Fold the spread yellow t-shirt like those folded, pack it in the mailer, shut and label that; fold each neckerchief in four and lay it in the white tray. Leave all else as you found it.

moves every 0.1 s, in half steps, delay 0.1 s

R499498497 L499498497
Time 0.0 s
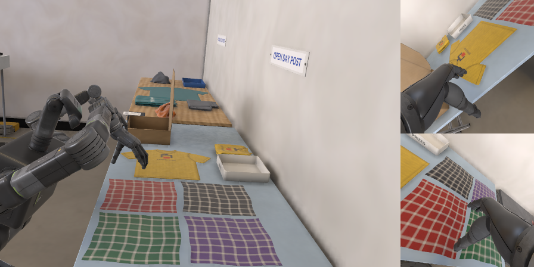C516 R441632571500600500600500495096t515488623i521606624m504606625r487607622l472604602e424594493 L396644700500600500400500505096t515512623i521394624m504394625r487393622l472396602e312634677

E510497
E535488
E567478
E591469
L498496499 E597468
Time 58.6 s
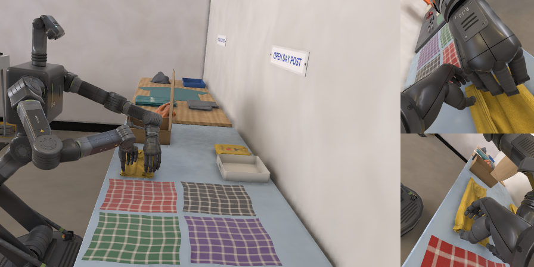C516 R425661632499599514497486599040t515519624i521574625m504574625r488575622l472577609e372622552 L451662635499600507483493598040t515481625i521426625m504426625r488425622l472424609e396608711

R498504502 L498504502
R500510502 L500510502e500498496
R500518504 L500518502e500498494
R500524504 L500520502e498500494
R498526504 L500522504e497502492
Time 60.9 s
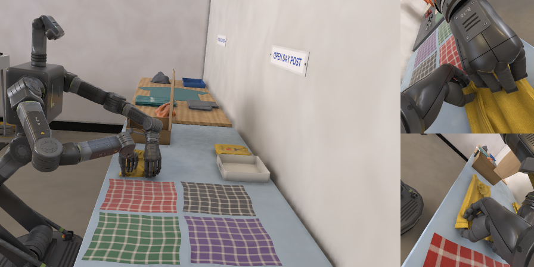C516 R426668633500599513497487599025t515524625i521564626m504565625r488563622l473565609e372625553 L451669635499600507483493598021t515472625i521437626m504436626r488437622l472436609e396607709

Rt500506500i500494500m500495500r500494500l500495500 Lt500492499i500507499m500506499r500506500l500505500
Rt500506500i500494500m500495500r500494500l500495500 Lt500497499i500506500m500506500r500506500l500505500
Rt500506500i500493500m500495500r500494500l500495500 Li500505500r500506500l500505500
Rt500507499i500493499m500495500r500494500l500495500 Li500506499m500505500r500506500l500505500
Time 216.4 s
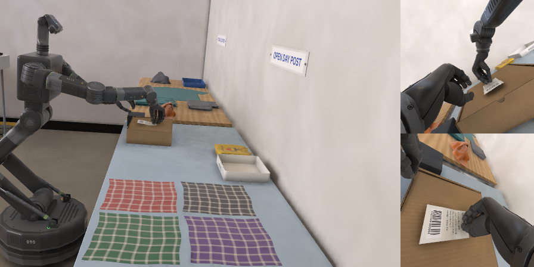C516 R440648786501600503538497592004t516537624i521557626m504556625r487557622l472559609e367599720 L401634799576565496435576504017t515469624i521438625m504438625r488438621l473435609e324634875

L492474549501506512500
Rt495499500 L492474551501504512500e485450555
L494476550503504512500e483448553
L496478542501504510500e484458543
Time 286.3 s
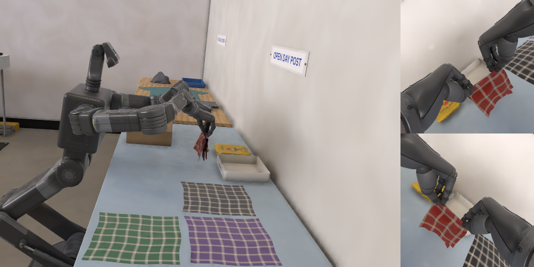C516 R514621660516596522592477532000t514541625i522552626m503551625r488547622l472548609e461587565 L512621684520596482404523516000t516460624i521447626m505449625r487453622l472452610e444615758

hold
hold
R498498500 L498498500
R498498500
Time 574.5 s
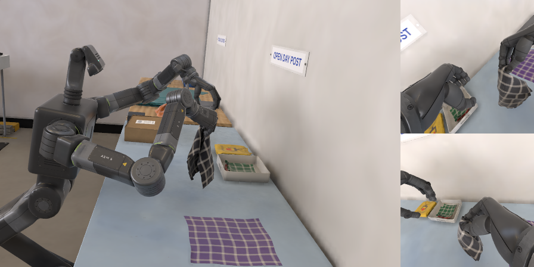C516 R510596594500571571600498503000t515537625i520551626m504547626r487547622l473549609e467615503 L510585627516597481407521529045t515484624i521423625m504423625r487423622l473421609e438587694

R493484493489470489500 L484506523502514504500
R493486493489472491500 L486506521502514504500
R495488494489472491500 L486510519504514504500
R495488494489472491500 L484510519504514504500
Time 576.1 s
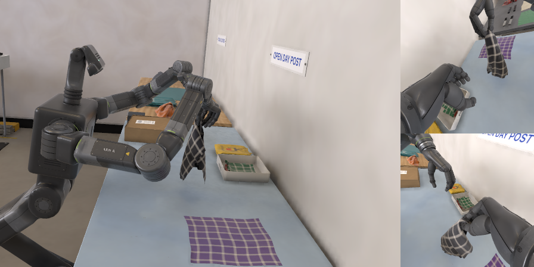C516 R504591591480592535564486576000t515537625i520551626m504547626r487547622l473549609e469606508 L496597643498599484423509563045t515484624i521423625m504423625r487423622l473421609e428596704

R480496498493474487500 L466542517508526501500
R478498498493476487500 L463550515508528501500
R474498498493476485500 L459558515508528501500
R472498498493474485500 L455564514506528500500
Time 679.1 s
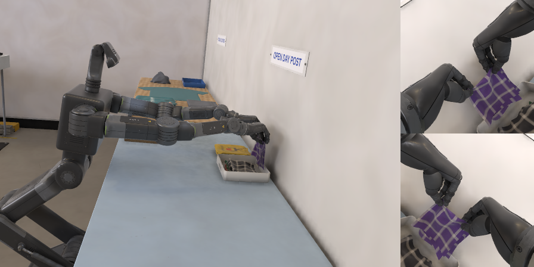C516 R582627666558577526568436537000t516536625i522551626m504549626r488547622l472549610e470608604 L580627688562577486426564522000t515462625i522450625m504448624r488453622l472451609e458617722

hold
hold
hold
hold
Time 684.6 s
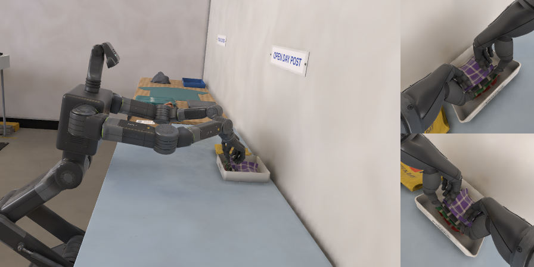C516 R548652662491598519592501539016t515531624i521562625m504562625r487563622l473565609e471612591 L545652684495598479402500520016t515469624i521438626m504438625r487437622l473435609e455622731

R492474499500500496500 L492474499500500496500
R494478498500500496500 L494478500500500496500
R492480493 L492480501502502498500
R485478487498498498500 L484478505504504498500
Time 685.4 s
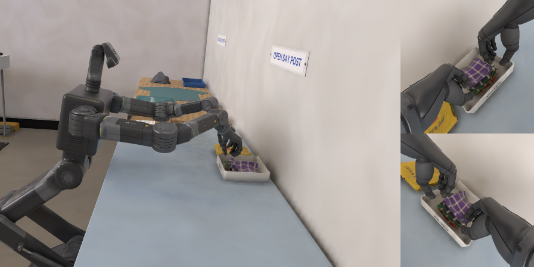C516 R542642657494599516590498543016t515531624i521562625m504562625r487563622l473565609e470607581 L539642686498599483403502525016t515469624i521438626m504438625r487437622l473435609e452620738

R459454461492490499500 L454454521508510501500
R459456463492490499500 L454454521508510501500
R462460467494492500500 L459460519506508500500
R470468476496494500500 L467468512504506500500
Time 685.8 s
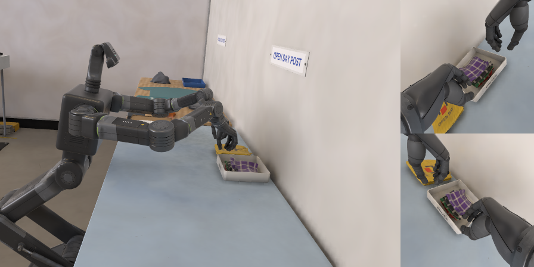C516 R534633649495599511587499549016t515531624i521562625m504562625r487563622l473565609e468603572 L530633691497599488405501531016t515469624i521438626m504438625r487437622l473435609e449617745

R481480483498496500500 L479478509502504500500
hold
hold
hold
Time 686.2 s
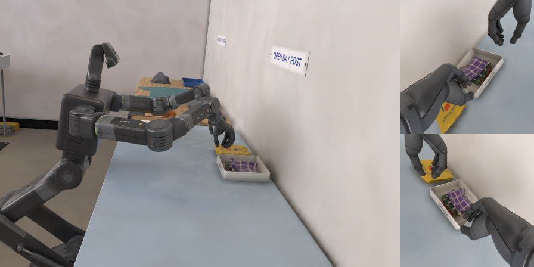C516 R531630646495599509586499551016t515531624i521562625m504562625r487563622l473565609e467602567 L527630692497599490406501533016t515469624i521438626m504438625r487437622l473435609e448615748

hold
R507500511500502500500t500502500i500497500m500498500r500497500l500497500 L509500493500498500500t500497500i500504500m500502500r500503500l500503500
R518502521502504500500t500504500i500495500m500495500r500495500l500495500 L521504486498496500500t500495500i500506500m500505500r500505500l500505500
R532510532504504502500t500504500i500495500r500495500l500495500 L536510479496496500500t500495500i500507500r500505500l500505500
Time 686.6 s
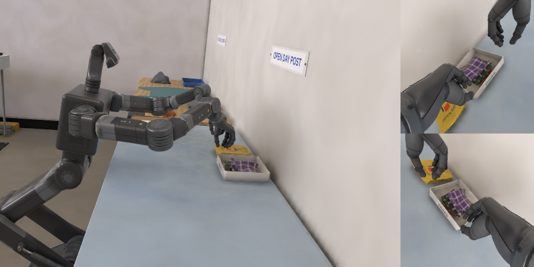C516 R532630647495599509586500550014t515532624i521561625m504561625r487561622l473563609e467602568 L528630691497599490405500532013t515467624i521440626m504439625r487439622l473437609e448615747

R539516537506506502500t500504500i500495500m500495500r500495500l500495500 L544516477496494500500t500495500i500507500m500505500r500505500l500505500
R541520537506508500500t500504500i500495500m500495500r500495500l500495500 L546520475494492500500t500495500i500506499m500505500r500505500l500505500
R538522535506508498500t500504500i500494500m500495500r500495500l500495500e510504549 L542522477494492500500t500495500m500505500r500505500l500505500
R534524531506508498500t500504500i500495500m500495500r500496500l500496500 L538524481494492500500t500495500m500505500r500505500l500505500
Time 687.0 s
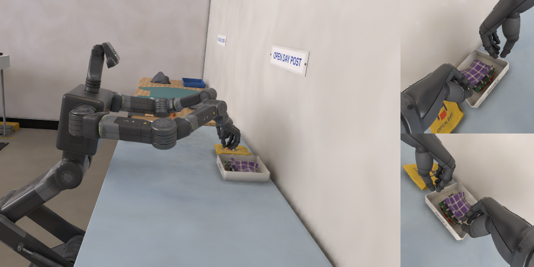C516 R540634655494599513589499546002t515537624i521554626m504555625r487554622l472556609e470603578 L537634687497599486404501528000t515461625i521448626m504445625r487445622l472443609e452615740

R530526526506508500500t500504500 L533526484494492500500t501496498i500503499m500501499r500503500
R527532520506508500500t500504500 L531530488494492500500t501490496i500507498m500502499
R525534514506508500500t500503499i500497499 L527532492494492500500
R523534508504506500500t500508497i500495498m500498499 L524536496496494500500t501496499i500504499m500500501
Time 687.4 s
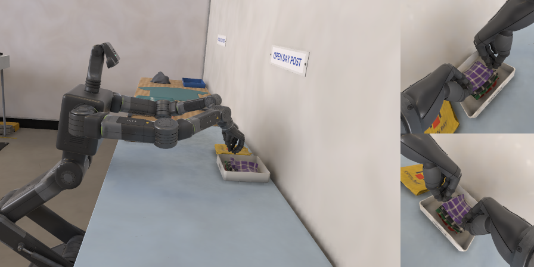C516 R546640660494598518591498542000t515540625i521552626m504551625r487551622l472553609e471605586 L544640684497598481403502523000t515458624i521449626m504448625r487449622l472447609e455617734

R522536504502504500500t500507498 L520538497498496500500i499503499m500499500
R518542501502502502500t500504499i499497499m500499500 L518542499498498502500t501497499
R516546501502502504500i499497499 L516546501
R510550501 L510550501500500504500
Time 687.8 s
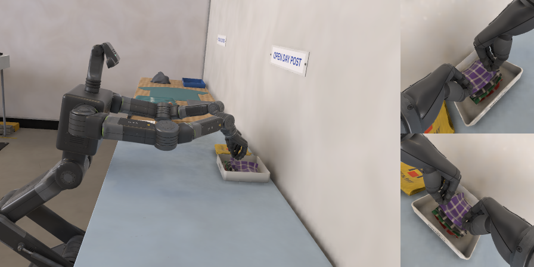C516 R551648661493598519592499539000t515542624i521552626m504550625r487551622l472553609e471609591 L549648684497598479402501521000t515458624i521449626m504448625r487449622l472447609e456619730

R504552500500500502500t501503499 L506550500
R500552498 L500550500
R498548498 L498550500
R496538500t501506498i500493498m500498499r500496500l500496500 L496540500t501491497i500508497m500502499r500504500l500504500e496514498
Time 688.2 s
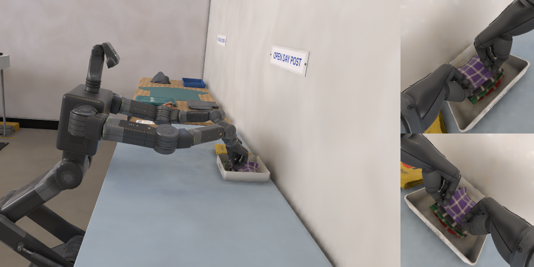C516 R552659661491598520592500539000t515541624i521551626m504550625r487551622l472553609e471614595 L550659684495598479402499521000t514459624i521449626m504448625r487449622l472447609e456623727

R494526500t501512495i499490496m501497498 L496526498t502485495i499511496m500503499
R494512500t502515494i499488495m501496498 L496512500t502485494m500503499
R496506498
hold
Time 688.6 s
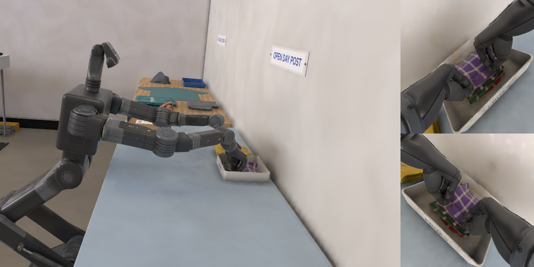C516 R552664661491598519592500539000t515543623i522550625m504549625r487548622l472549609e470617595 L550664684495598479402500521000t513456623i521450626m504449624r487453622l472451609e455625727

hold
hold
R496500500 L498502500
R496504500 L498504500
L496504500
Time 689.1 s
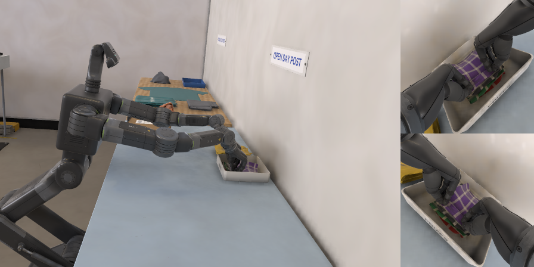C516 R552664661491598519592500539000t515543623i522550625m504548625r487547622l472549609e470617596 L550665684495598479402500521000t513456623i521450626m504449624r487453622l472451609e455625727

hold
Ri498490496
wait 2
R498484498t502508497i499494498m500501500r499504501l499503501 L498482500t503492497i499505498m500498500r500496501l499496501
R498466498t501488502i500513503m499517503r499517503l496517503 L498464500t502513502i501484503m500486502r498480503l495483503
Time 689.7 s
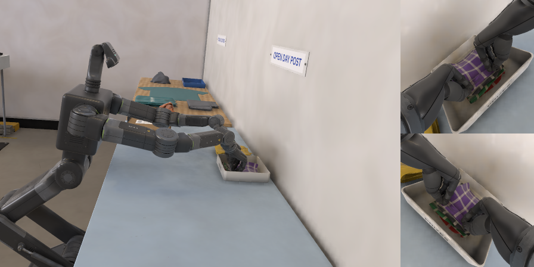C516 R552665661491598519592500539000t515543623i522550625m504548625r487547622l472549609e470618596 L550665684495598479402500521000t513456623i521450626m504449624r487453622l472451609e455626727

R498444498t500465502i500536502m499535503r497539501l497536501 L498442500t501536503i502464502m499468503r498463502l496464501
R494430498t501462501i500540500m500536500r500539499l501538497e504462496 L496432500t502539502i502459499m500467501r500461499l502466498
R488422497500500496500t500469499i499530497r502523498e507458484 L490422499500500498500t500531499i499473497m501478499r502474497l503476496
R482422497500500494500i499515496m500514498r502512498l503511496 L482422499500500494500m501486498r502487497l503490497
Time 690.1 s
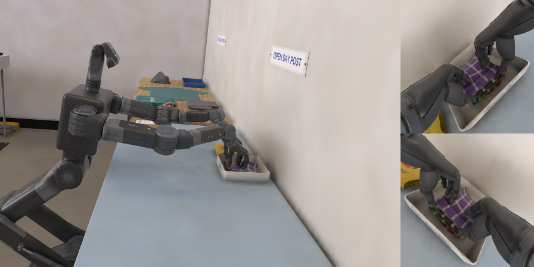C516 R552656661491598520592500539050t515514626i522580629m504580628r485583624l469584611e471613594 L550656684495598479402500521052t515485626i523417628m503420627r486418624l468418611e456622728

R474428498500500494500i499506498l502505498 L474426496501500492500l502492497
R470432498500500494500 L470434498500500494500l501494498
R466442494498498496500 L466444498502502496500
R465450489498496498500 L464452499502504498500m500499500
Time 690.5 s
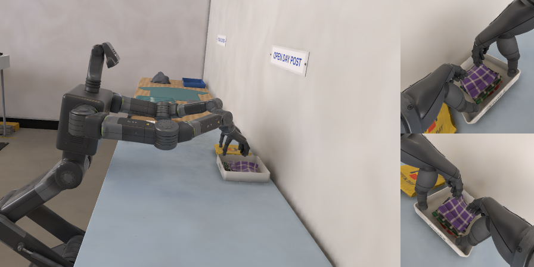C516 R548642661496598520592496539080t515499625i521594625m504594626r487594622l472595607e471607587 L546642684500598480402504521079t515501625i521406626m504406625r487405621l473407608e455618733

R461456485496494498500 L462456503504506498500
R459458479496494498500 L458456505504506500500e492482527
R456460471496494500500 L453458509504506500500
R452464464496494500500 L449462512504506500500
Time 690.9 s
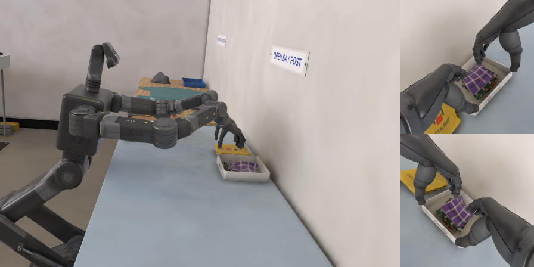C516 R541633658497598517591495542080t515499625i521594625m504594626r487595622l472596607e470603580 L539633685500598482403505524080t515501625i521406626m504406625r487405621l472405607e453616738

R449464458496494500500e484482445 L445466516504506500500
R447468452496494500500 L441468518504506500500
R444472448496494500500 L436472519504506498500
R440478443496494500500 L434478521504506500500
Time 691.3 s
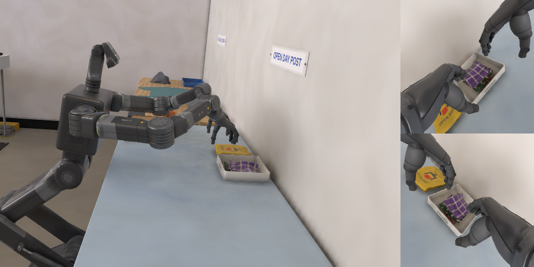C516 R532626650497599515589496546080t515499625i521594625m504594626r487595622l472596607e467600568 L528626687500599485404504528080t515501625i521406626m504406625r487405621l472405607e449614746

R436480437496494500500 L430482525504506500500
R435486435496494500500 L428486525504506500500
R446490446496494500500 L438490522
R459496461 L455496517502504500500
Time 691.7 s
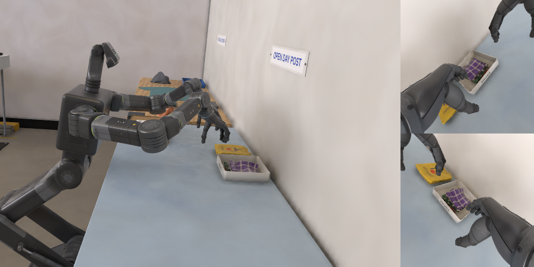C516 R520623637498599512587496549080t515499625i521594625m504594626r487595622l472596607e461600554 L515623692500599488405504532080t515501625i521406626m504406625r487405621l472405607e443614754

R477498480 L477498508
L492498503
hold
R500498500
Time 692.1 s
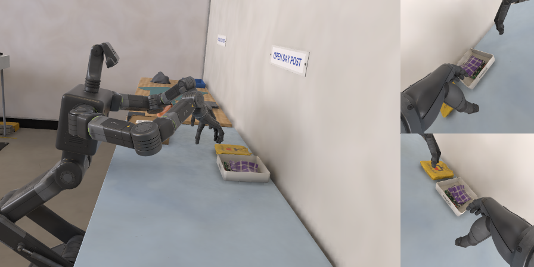C516 R515622632498599511586497551080t515499625i521594625m504594626r487595622l472596607e458600549 L509622694500599489406504533080t515501625i521406626m504406625r487405621l472405607e440615758

hold
B497501503
B489503513
B477505528
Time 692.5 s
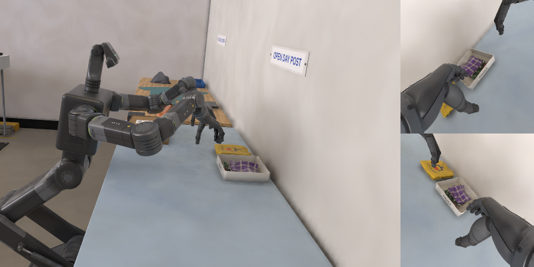C516 R515622632497599511586497551080t515499625i521594625m504594626r487595622l472596607e458600549 L509622694500599489406504533080t515501625i521406626m504406625r487405621l472405607e440615758

B465508544
B454510556
B445512566
B440512573
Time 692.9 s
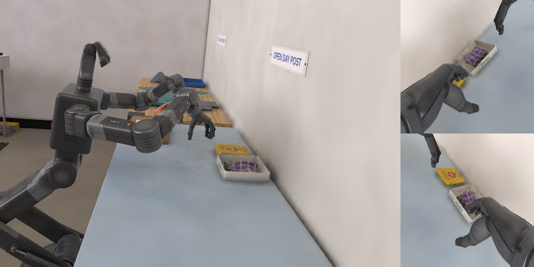C516 R503622649496599511580497560080t515499625i521594625m504594626r487595622l472596607e455600560 L489622711501599489403504523080t515501625i521406626m504406625r487405621l472405607e414615767

B438512575
B437512576
B439512574
B445511567
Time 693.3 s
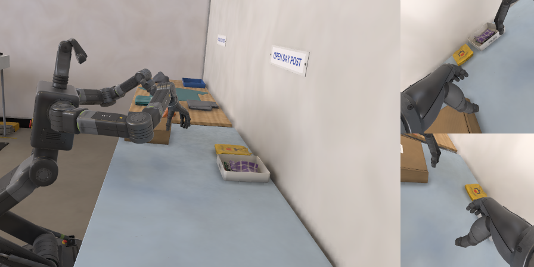C516 R473622679494599509565497576080t515499625i521594625m504594626r487595622l472596607e446600582 L447622736504599489400504501080t515501625i521406626m504406625r487405621l472405607e362615775

B453510558
B462508547
B474506532
B486503517
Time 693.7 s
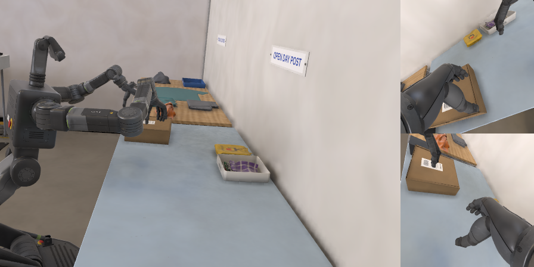C516 R445622698493599508551497586080t515499625i521594625m504594626r487595622l472596607e436600598 L410622749506599490401504484080t515501625i521406626m504406625r487405621l472405607e320615773

hold
hold
hold
hold
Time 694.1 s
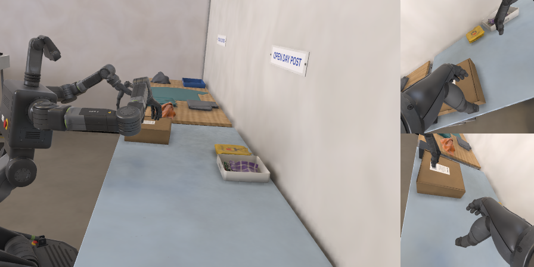C516 R441622700492599508549497587080t515499625i521594625m504594626r487595622l472596607e434600600 L404622751506599490402504481080t515501625i521406626m504406625r487405621l472405607e313615771

hold
hold
hold
hold
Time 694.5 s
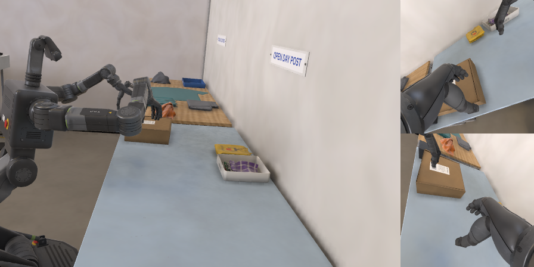C516 R440622700493599508549497587080t515499625i521594625m504594626r487595622l472596607e434600600 L404622751506599490402504481080t515501625i521406626m504406625r487405621l472405607e313615772

hold
hold
hold
hold
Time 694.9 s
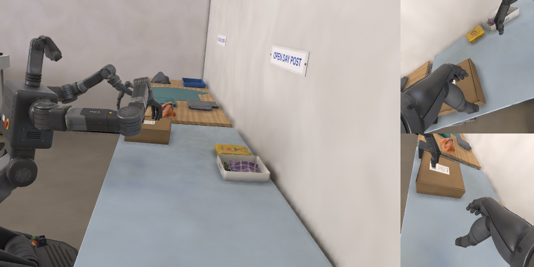C516 R441622700492599508549497587080t515499625i521594625m504594626r487595622l472596607e434600600 L404622751506599490402504481080t515501625i521406626m504406625r487405621l472405607e313615772

hold
hold
hold
hold
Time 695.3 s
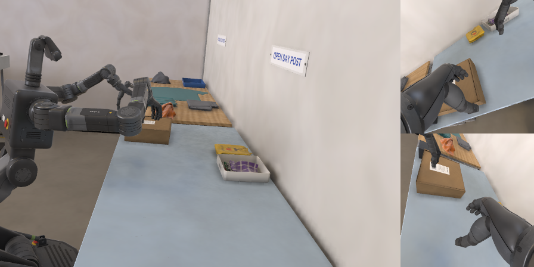C516 R441622700492599508549497587080t515499625i521594625m504594626r487595622l472596607e434600600 L404622751506599490402504481080t515501625i521406626m504406625r487405621l472405607e313615772

hold
hold
hold
hold
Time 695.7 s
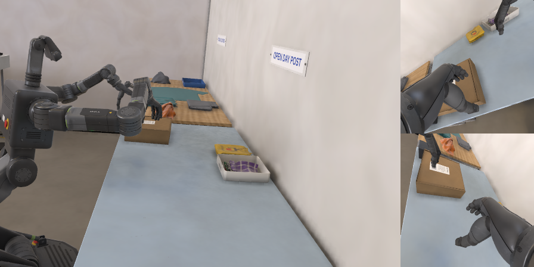C516 R441622700492599508549497587080t515499625i521594625m504594626r487595622l472596607e434600600 L404622751506599490402504481080t515501625i521406626m504406625r487405621l472405607e313615772

done
